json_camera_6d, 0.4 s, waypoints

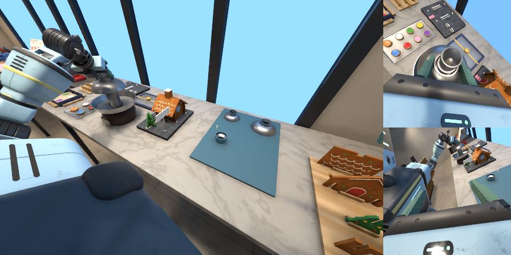R 294 38 154, -90 -12 43, 44 -33 84, 110. L -414 -243 606, -9 7 99, 99 -9 9, 56. Base. Camera 439, 0 -77 -64
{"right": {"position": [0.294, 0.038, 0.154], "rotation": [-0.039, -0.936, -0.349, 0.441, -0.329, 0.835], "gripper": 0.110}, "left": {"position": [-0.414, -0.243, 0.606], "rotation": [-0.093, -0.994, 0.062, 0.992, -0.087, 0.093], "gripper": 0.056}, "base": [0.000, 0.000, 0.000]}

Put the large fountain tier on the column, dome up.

{"right": {"position": [0.294, 0.038, 0.153], "rotation": [-0.039, -0.936, -0.349, 0.440, -0.329, 0.835], "gripper": 0.110}, "left": {"position": [-0.415, -0.226, 0.619], "rotation": [-0.093, -0.994, 0.062, 0.992, -0.087, 0.093], "gripper": 0.046}, "base": [0.000, 0.000, 0.000]}
